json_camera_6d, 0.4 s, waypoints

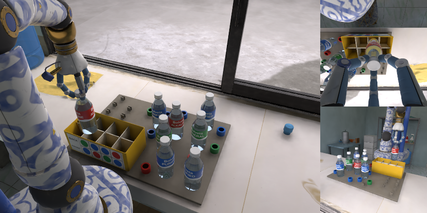R -255 -42 797, 3 77 63, -57 -51 65, 24, tips 0 -20 146, 18 11 146, -18 11 146. Base. Camera 748, -3 -78 -63
{"arm": {"position": [-0.255, -0.042, 0.797], "rotation": [-0.824, 0.379, -0.421, -0.565, -0.507, 0.650], "gripper": 0.024, "thumb": [0.000, -0.020, 0.146], "index": [0.018, 0.011, 0.146], "middle": [-0.018, 0.011, 0.146]}, "base": [0.000, 0.000, 0.000]}

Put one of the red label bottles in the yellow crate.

{"arm": {"position": [-0.253, -0.010, 0.824], "rotation": [-0.825, 0.373, -0.424, -0.564, -0.510, 0.649], "gripper": 0.010, "thumb": [0.000, -0.004, 0.138], "index": [-0.002, -0.002, 0.134], "middle": [0.000, 0.001, 0.136]}, "base": [0.000, 0.000, 0.000]}
